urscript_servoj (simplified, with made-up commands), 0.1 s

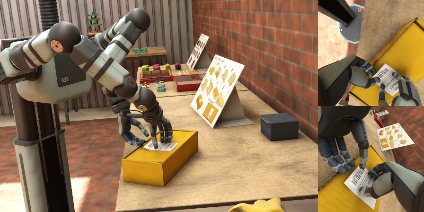R joints 113 4 27 85 -13 -30 -83, 488 20 88, 0 1 -100, -12 99 1, 39, tips 13 14 104, 17 65 105, 3 65 105, -11 66 102. L joints 116 -7 58 113 59 7 -144, 433 7 103, 84 13 -53, 51 12 85, 17, tips 13 -25 105, 18 -54 106, 4 -55 106, -11 -54 102. Torso joints 742. Base. Camera 1206 -1005 537, -55 80 -25, 83 55 -7
right: servoj([1.9789, 0.0652, 0.4743, 1.4815, -0.2303, -0.5166, -1.4407])
right: rq_move(131)
right: set_thumb([0.013, 0.014, 0.104])
right: set_index([0.017, 0.065, 0.105])
right: set_middle([0.003, 0.065, 0.105])
right: set_ring([-0.011, 0.066, 0.102])
left: servoj([2.0272, -0.1244, 1.0110, 1.9643, 1.0355, 0.1167, -2.5058])
left: rq_move(202)
left: set_thumb([0.013, -0.025, 0.105])
left: set_index([0.018, -0.054, 0.106])
left: set_middle([0.004, -0.055, 0.106])
left: set_ring([-0.011, -0.054, 0.102])
set_torso([0.742])
set_base([0.000, 0.000, 0.0000])

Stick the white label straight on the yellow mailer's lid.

right: servoj([1.9710, 0.0632, 0.4715, 1.4770, -0.2296, -0.5195, -1.4433])
right: rq_move(127)
right: set_thumb([0.011, 0.013, 0.104])
right: set_middle([0.004, 0.065, 0.105])
left: servoj([2.0413, -0.1566, 1.0372, 2.0235, 1.0596, 0.1261, -2.4193])
left: rq_move(199)
left: set_middle([0.004, -0.057, 0.107])
set_base([0.000, 0.000, -0.0001])
